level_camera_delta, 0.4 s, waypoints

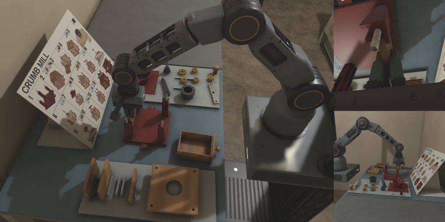R -111 704 587, 0 100 0, -99 0 11, 7. Base. Camera 782, 1 77 64, 100 -2 0

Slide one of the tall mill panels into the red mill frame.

R500500500499500500519 B500500501
